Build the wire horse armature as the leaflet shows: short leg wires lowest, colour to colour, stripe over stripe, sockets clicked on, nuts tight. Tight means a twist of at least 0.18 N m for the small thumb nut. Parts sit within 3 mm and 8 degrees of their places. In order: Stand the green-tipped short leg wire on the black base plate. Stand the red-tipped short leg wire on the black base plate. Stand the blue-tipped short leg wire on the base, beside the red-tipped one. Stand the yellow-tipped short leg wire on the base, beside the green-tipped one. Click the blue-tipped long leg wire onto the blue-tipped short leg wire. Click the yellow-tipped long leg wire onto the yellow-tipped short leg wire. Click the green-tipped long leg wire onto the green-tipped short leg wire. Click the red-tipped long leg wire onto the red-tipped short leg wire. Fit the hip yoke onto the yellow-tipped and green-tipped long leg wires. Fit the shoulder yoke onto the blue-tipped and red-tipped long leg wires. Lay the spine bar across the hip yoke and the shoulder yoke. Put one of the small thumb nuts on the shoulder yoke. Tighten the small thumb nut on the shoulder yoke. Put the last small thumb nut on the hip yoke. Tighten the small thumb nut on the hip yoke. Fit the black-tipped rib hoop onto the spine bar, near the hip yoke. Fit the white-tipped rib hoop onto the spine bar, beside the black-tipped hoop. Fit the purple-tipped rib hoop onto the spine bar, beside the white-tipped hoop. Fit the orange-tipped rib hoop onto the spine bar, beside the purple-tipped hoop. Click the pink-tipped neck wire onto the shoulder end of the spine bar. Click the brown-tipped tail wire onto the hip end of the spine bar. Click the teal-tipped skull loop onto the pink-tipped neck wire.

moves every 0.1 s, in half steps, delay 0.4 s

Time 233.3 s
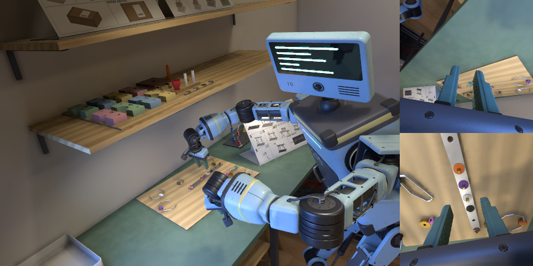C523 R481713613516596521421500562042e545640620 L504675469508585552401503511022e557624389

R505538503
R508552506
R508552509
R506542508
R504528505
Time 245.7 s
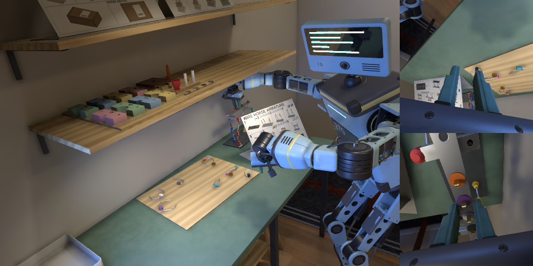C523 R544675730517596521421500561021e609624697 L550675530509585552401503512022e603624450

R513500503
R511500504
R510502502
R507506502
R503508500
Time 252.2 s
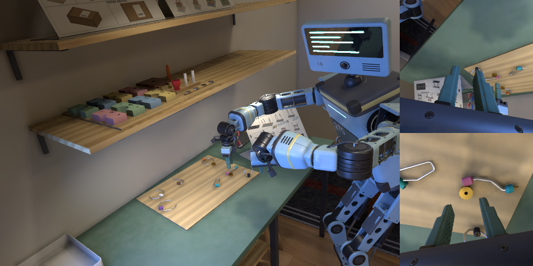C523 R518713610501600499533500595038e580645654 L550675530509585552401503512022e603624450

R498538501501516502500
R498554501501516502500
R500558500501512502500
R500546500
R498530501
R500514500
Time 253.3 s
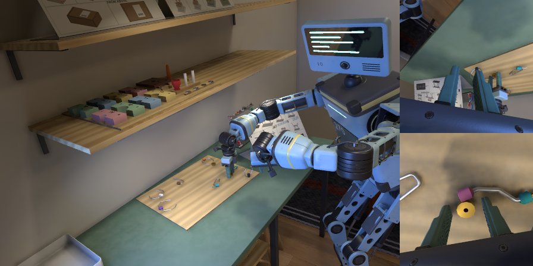C523 R518727610500600500543500590045e581652651 L550675530509585552401503512022e603624450

hold
hold
R500500500500500500460
hold
hold
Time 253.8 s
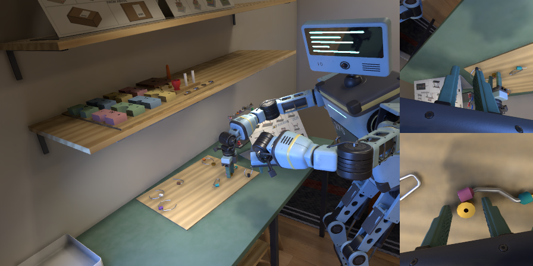C523 R518727610500600500543500590045e581652651 L550675530509585552401503512022e603624450

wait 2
R500476500
R500448503e497466518
R504424520503496500500
R512416542506490501500
R513414559508486501500
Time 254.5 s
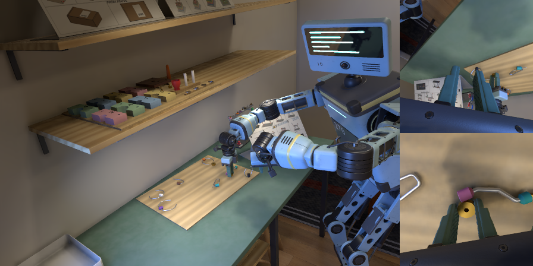C523 R518727610500600501543500590024e581652651 L550675530509585552401503512022e603624450

R513418569511486501500
R513420572511486501500
R511422574508484501500
R507428577506480498500
R498436582503480495500
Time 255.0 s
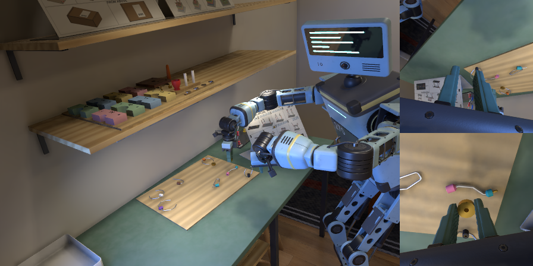C523 R519709618498600504538497593024e582641661 L550675530509585552401503512022e603624449

R494448590499484496500
R495460595497490497500
R497470601497494500500
R500474601497496503500
R509476602497498503500
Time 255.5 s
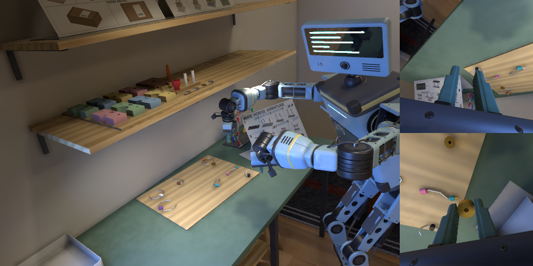C523 R521687641498599511521490597024e588631674 L550675530509585552401503512022e603624449

R517476600497500503500
R525478599496500501500
R529480598496498498500e541488537
R533484597497498497500
R535484599497498497500
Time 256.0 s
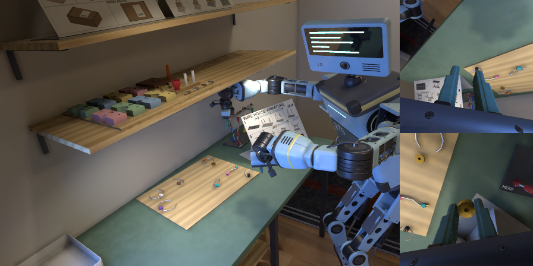C523 R521679668497600508516493598024e596628685 L550675530509585552401503512022e603624449

R536484597495498497500
R536484594495498497500
R532486583497498497500
R523490566499498498500
R516504541499500498500
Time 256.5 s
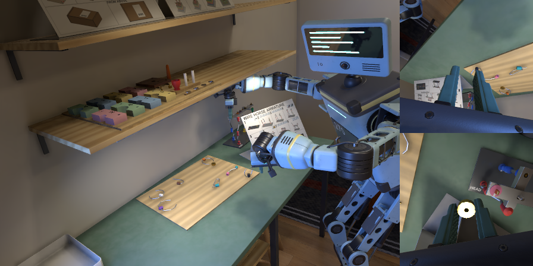C523 R529675695498600504515496599024e607626695 L550675530509585552401503512022e603624449

R509516521
R504514507
R500504503
hold
hold
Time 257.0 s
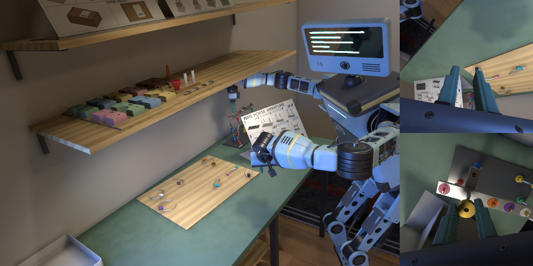C523 R536673712500600501513499599024e611626699 L550675530509585552401503512022e603624449

hold
R496500501498500501500
R493502501
R491502502498500501500
R491504502
R494506502
R497510500
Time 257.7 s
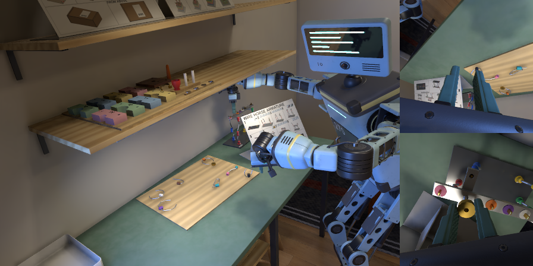C523 R536674713500600501514499599024e611627699 L550675530509585552401503512022e603624450

R500512500
R502512499
R500500500
hold
hold
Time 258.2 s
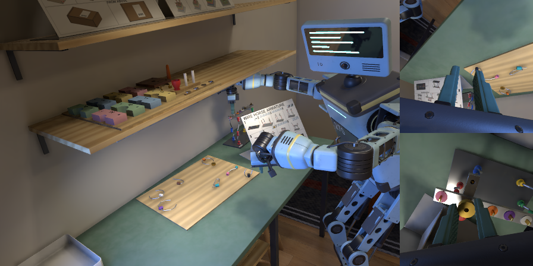C523 R534676714500600500513500599024e610627697 L550675530509585552401503512022e603624450

hold
hold
hold
R501498502
R504496502
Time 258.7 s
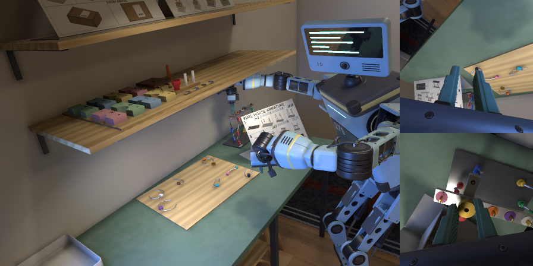C523 R534676713500600500513500599024e610627697 L550675530509585552401503512022e603624450

R504496502498500501500
R501504502
R500510500
R499512498
R500500500
hold
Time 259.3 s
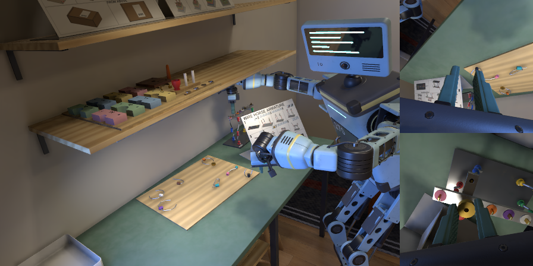C523 R534675714499600500514500599024e610627698 L550675530509585552401503512022e603624450

hold
hold
hold
hold
R497500500
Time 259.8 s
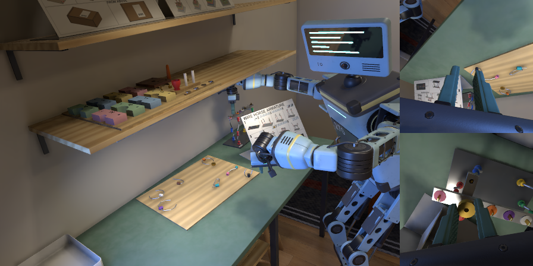C523 R534676714499600499514501599024e610627698 L550675530509585552401503512022e603624450

R496496498
R496496498503500500500
R499502498
R500510500
R501512502
R500500500
hold
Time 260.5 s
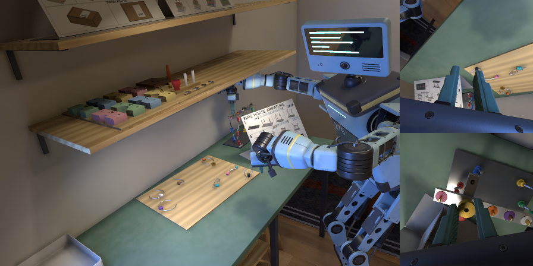C523 R534675714499600500513500599024e610627697 L550675530509585552401503512022e603624450

hold
hold
hold
hold
hold
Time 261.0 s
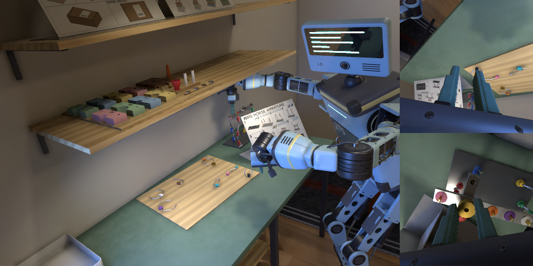C523 R534676714499600501514500599024e610627698 L550675530509585552401503512022e603624450

R498496501
R498496501497500500500
R498502501
R500508500500500500500
R500510500
R500500500
hold
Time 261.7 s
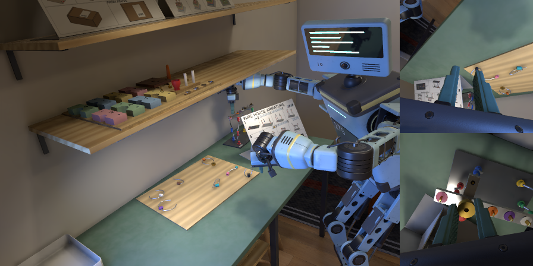C523 R534675714499600499513501599024e610627697 L550675530509585552401503512022e603624450

hold
hold
hold
hold
R501500502
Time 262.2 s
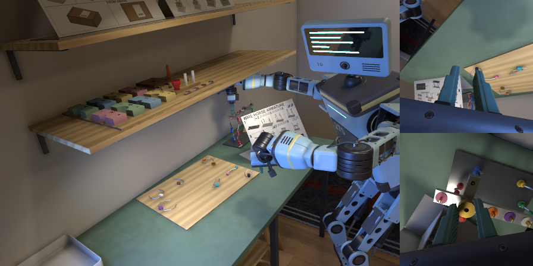C523 R533676714499600500513500599024e609627697 L550675530509585552401503512022e603624450

R506496501
R508496501
R506500501
R502508499
R499512498
R500500500
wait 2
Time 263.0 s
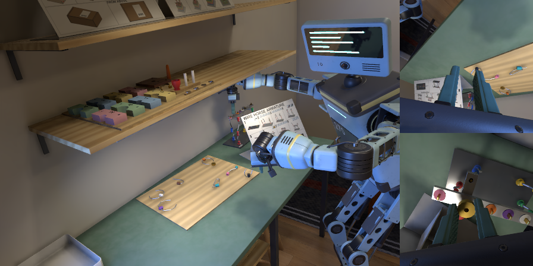C523 R535675714499600500514500599024e611627698 L550675530509585552401503512022e603624450

hold
hold
hold
hold
R497498503
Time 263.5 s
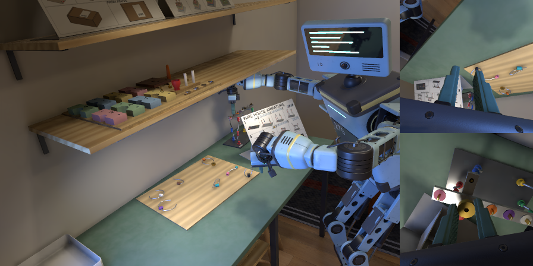C523 R535676714499600500513500599024e611628698 L550675530509585552401503512022e603624450

R494496502
R496498501501500502500
R498506501
R501510502
R500500500
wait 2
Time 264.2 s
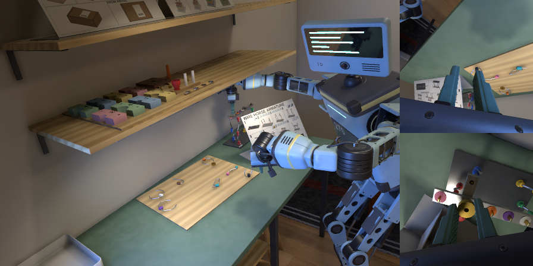C523 R534676714499600500514500599024e610627698 L550675530509585552401503512022e603624450

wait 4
R500498497
R502496496
R502496496
R502496496499500498500
hold
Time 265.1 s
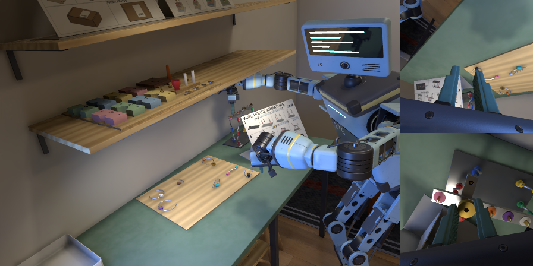C523 R534676714499600500514500599024e610628698 L550675530509585552401503512022e603624450

hold
hold
hold
R500502500
R500506500
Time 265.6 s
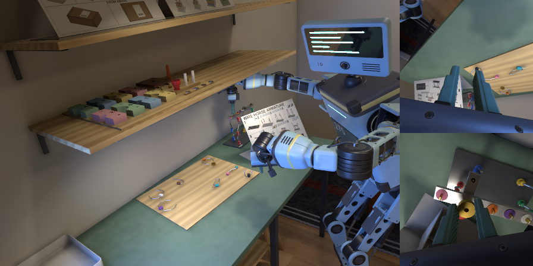C523 R534675713499600500513500599024e610627698 L550675530509585552401503512022e603624450

R500508500
R500510500
R500512500
R500512500
R500512500
R500508500
R500500500
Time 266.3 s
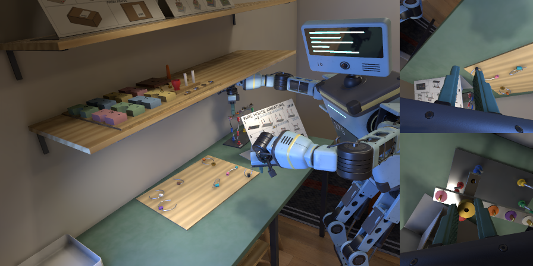C523 R534677713499600500513500599024e611628698 L550675530509585552401503512022e603624450

hold
hold
hold
hold
hold
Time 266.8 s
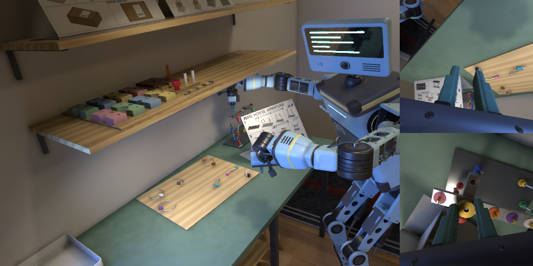C523 R534678713499600500513500599024e611629698 L550675530509585552401503512022e603624450

R500500500500544500500
R500500500500588500500
R500500500500606500500
R500500500500608500500
R500500500500608500500
R500500500499608498500
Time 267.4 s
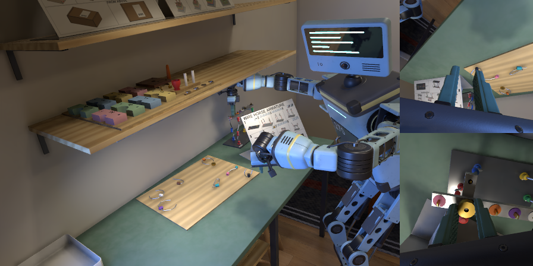C523 R534678713499600500535500594024e611629698 L550675530509585552401503512022e603624450

R500500500499608498500
R500500500500610500500
R502500499500608500500
R502500499499608498500e499494498
R500500500499608498500
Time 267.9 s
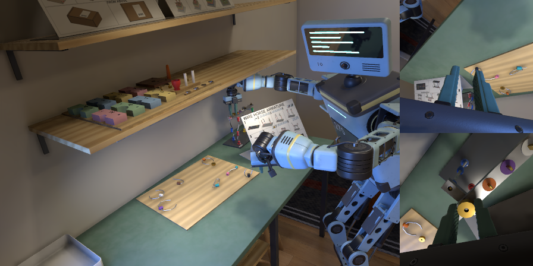C523 R534678713500600501598500522024e611629698 L550675530509585552401503512022e603624450

R500500500499610498500
R502500499499610498500
R502500499499602498500
R500498500499564498500
hold
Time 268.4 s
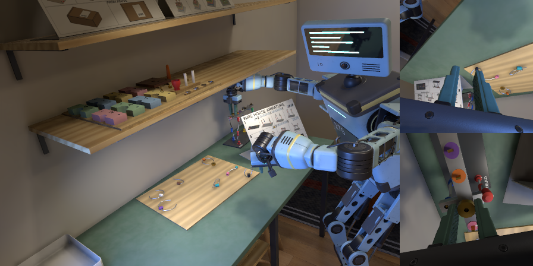C523 R535678713500600501571500429024e610629698 L550675530509585552401503512022e603624450

R500498500499504498500
hold
hold
R500500500500454500511
R500500500501410502500
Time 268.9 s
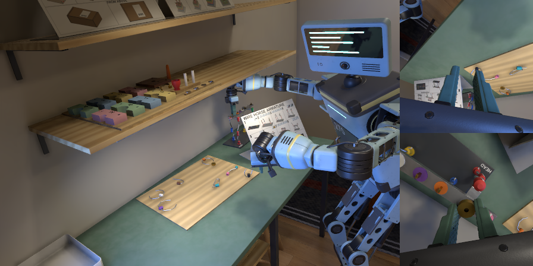C523 R535678713501600501520500402024e610629698 L550675530509585552401503512022e603624449

R500502500500392500500
R500502500500390500500
R499502498500390500500
R500502500500392500500
R500500500500392500500e501494502
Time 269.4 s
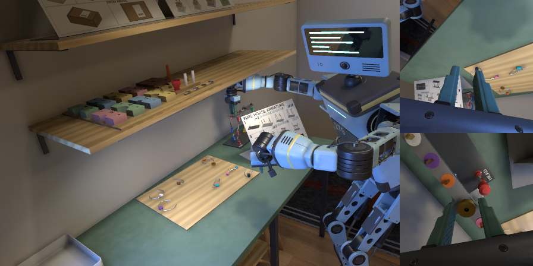C523 R535678713501600501549501413035e610629698 L550675530509585552401503512022e603624449

R500500500498392501500
R500500500498390501500
R500500500500390500500
R500500500501390502500
R500500500501390502500
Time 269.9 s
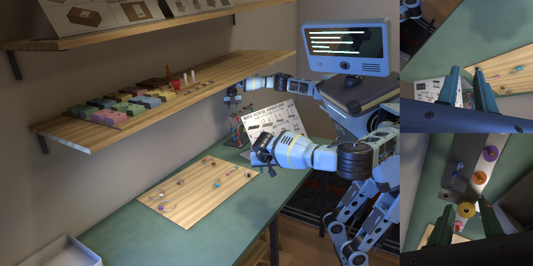C523 R534678713500600501600500506035e610629698 L550675530509585552401503512022e603624449

R500500500500392500500
R500500500500392500500
R500500500500390500500
R500500500500390500500e502492499
R499500498500390500500
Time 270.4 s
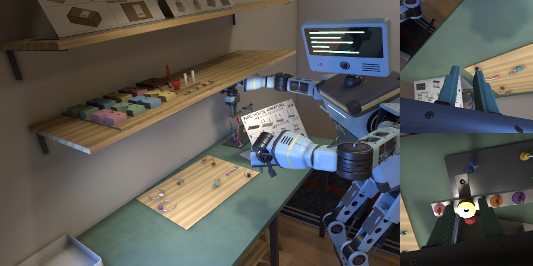C523 R535678713499600501556500583035e611629699 L550675530509585552401503512022e603624450

R500500500498390501500
R500500500498390501500
R500500500500390500500
R500500500500390500500
R500500500500390500500
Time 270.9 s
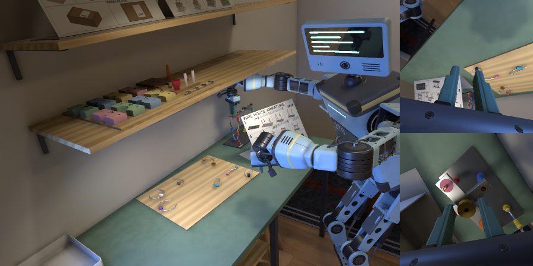C523 R534678713500600500450500587035e611628698 L550675530509585552401503512022e603624450

R500500500500392500500
R500500500500398500500
R500500500498436501500
R500500500500476500500
hold
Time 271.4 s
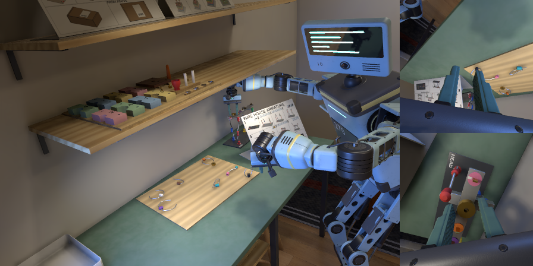C523 R534678713501600499400501503035e610629698 L550675530509585552401503512022e603624450

hold
R500500500500546500465
R500500500500592500500
R501502502500610500500e505496503
R500502500500610500500
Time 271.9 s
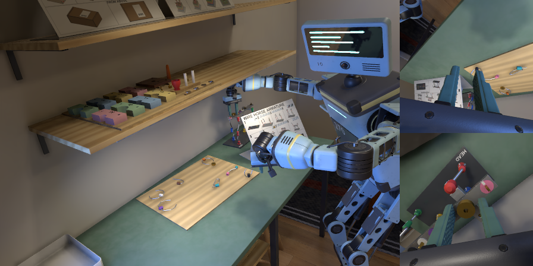C523 R534679713501600499406501465035e610629697 L550675530509585552401503512022e603624450

R500502500500610500500
R500500500500610500500
R500500500499610498500
R500500500499610498500
R500500500499610498500
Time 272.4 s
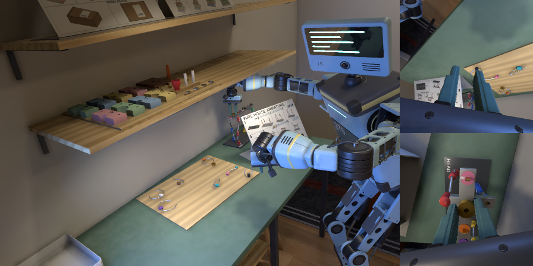C523 R534678713500600499411500546024e610629698 L550675530509585552401503512022e603623450

R500500500500610500500
R500500500500610500500
R500500500499610498500e502494499
R500500500499610498500
R500500500500610500500
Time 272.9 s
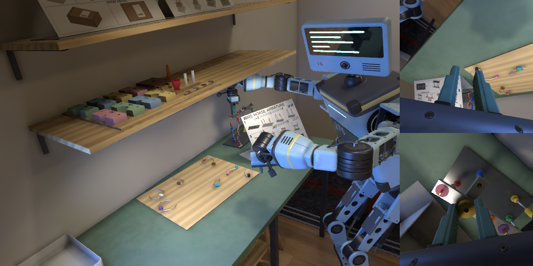C523 R534679713499600500482500598024e611629698 L550675530509585552401503512022e603624450

R500500500500612500500
R500500500499610498500
R500500500499610498500
R500500500500612500500
R500500500500610500500
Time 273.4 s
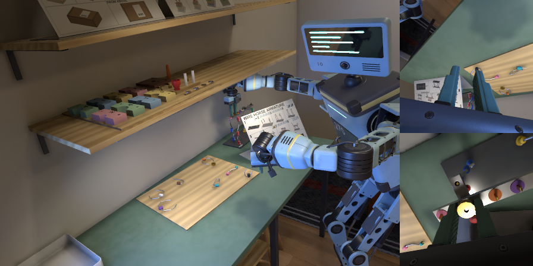C523 R534679713499600501581500559024e611629698 L550675530509585552401503512022e603624450

R500500500500610500500
R500500500499610498500
R500500500499610498500e497494497
R500500500502612499500
R500500500500602500500
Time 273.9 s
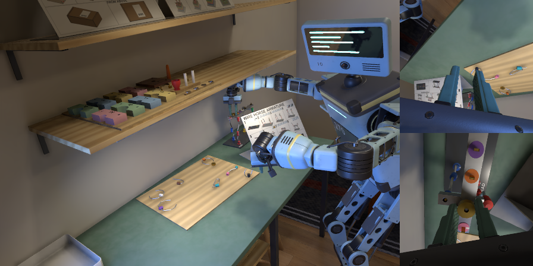C523 R535679713500600501592500462024e610630698 L550675530509585552401503512022e603624450

R500500500499564498500
R500500500499524498500
hold
hold
R500500500500456500510
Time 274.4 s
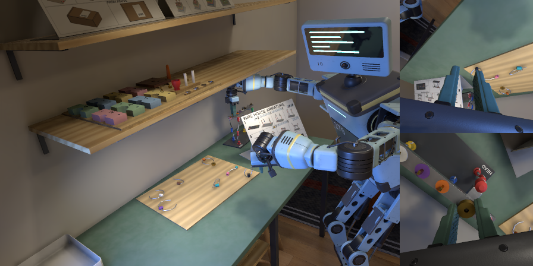C523 R535679713501600501522500402024e610629698 L550675530509585552401503512022e603623450

R500500500500410500500
R500500500500392500500
R500500500498390501500
R500500500498390501500
R500500500500390500500
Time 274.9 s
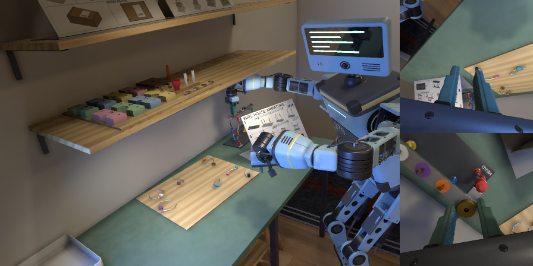C523 R534679713501600501538500407034e610629697 L550675530509585552401503512022e603624450

R500500500501390502500
R499500498501390502500
R500500500500390500500e501492502
R500500500500390500500
R500500500498390501500
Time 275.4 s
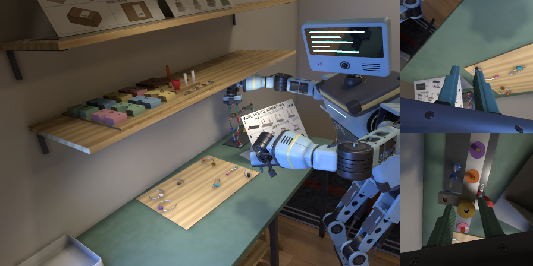C523 R535679713501600501596500474034e610630698 L550675530509585552401503512022e603624450

R500500500498390501500
R500500500500392500500
R500500500501392502500
R499500498501390502500
R500500500500390500500
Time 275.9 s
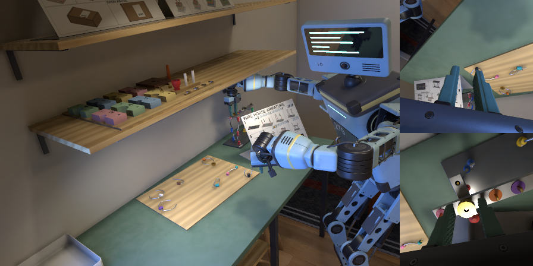C523 R535679713499600500566500576034e611629698 L550675530509585552401503512022e603624449

R500500500500390500500
R500500500500390500500
R500500500500390500500
R500500500500390500500e496494498
R500500500500390500500
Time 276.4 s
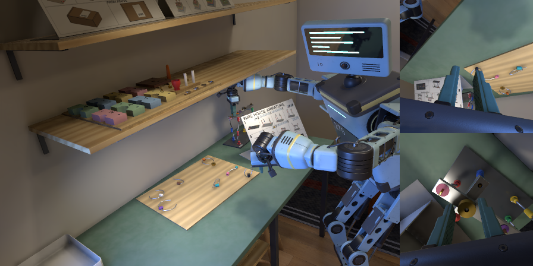C523 R535679713499600500470500596034e611629698 L550675530509585552401503512022e603624449

R500500500498390501500
R500500500498390501500
R500500500500398500500
R500500500500436500500
R500500500500476500500
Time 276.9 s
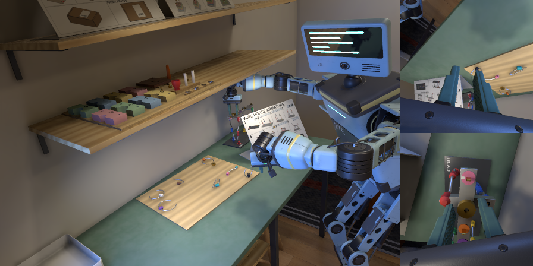C523 R534679713500600499403500525034e610629698 L550675530509585552401503512022e603624449

hold
hold
R500500500500546500465
R500500500500590500500
R500500500500608500500
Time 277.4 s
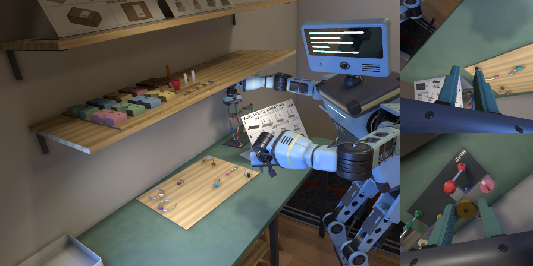C523 R534679713501600499406500466034e610629698 L550675530509585552401503512022e603624449

R500500500500608500500e500494503
R500500500499610498500
R500500500500612500500
R500500500500610500500
R500500500499610498500
